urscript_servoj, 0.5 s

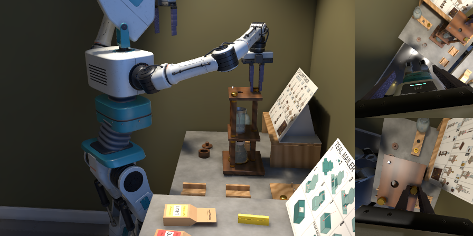R joints 118 53 -104 75 104 -103 149, 507 -391 1111, 0 0 -100, 80 -61 0, 27. L joints 156 5 -104 66 -26 111 -115, 303 4 1351, 0 0 -100, 0 -100 0, 128. Torso joints 380. Base. Camera -721 -1444 1555, 56 75 -34, 79 -61 -3
servoj([2.0646, 0.9280, -1.8086, 1.3062, 1.8095, -1.8044, 2.5927]) # right
rq_move(201) # right
servoj([2.7253, 0.0900, -1.8073, 1.1578, -0.4568, 1.9292, -2.0003]) # left
rq_move(0) # left
set_torso([0.380])
set_base([0.000, 0.000, 0.0000])

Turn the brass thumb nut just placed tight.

servoj([2.0740, 0.9271, -1.8269, 1.3056, 1.8168, -1.7963, 2.6941]) # right
rq_move(177) # right
servoj([2.7251, 0.0927, -1.8076, 1.1642, -0.4570, 1.9251, -1.9991]) # left
set_torso([0.381])
set_base([0.000, 0.000, -0.0004])
